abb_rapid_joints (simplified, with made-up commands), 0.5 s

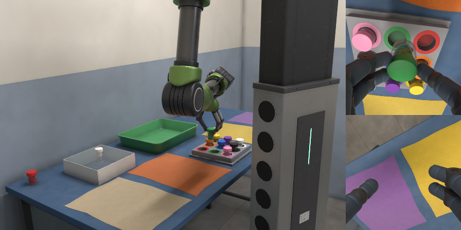R joints 37 -2 118 -31 -90 -134, 359 -499 228, 0 1 -100, 0 100 1, 60, tips 0 -39 145, 12 38 146, -12 38 146. L joints -58 -23 120 -39 -81 -93, 288 10 135, 9 -18 -98, 91 41 1, 28, tips 0 23 145, 12 -21 146, -12 -23 147. Torso joints 745. Base. Camera -779 835 555, 83 -50 -26, -52 -85 -3
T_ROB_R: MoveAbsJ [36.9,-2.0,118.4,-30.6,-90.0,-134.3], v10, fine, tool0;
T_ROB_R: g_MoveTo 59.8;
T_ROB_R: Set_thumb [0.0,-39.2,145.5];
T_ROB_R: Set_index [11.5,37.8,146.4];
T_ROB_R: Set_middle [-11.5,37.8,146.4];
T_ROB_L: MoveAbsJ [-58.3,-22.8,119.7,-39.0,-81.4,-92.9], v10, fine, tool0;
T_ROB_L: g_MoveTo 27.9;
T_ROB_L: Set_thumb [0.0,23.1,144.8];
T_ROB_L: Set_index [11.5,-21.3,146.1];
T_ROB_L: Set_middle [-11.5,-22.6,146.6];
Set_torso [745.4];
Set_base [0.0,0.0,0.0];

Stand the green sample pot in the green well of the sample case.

T_ROB_R: g_MoveTo 60.1;
T_ROB_R: Set_thumb [0.0,-38.7,144.9];
T_ROB_R: Set_index [11.5,37.6,146.4];
T_ROB_R: Set_middle [-11.5,37.6,146.4];
T_ROB_L: MoveAbsJ [-60.3,-21.3,111.5,-39.6,-76.1,-87.9], v100, fine, tool0;
T_ROB_L: g_MoveTo 13.1;
T_ROB_L: Set_thumb [0.0,14.1,142.8];
T_ROB_L: Set_index [11.5,-12.3,144.1];
T_ROB_L: Set_middle [-11.5,-12.6,143.6];
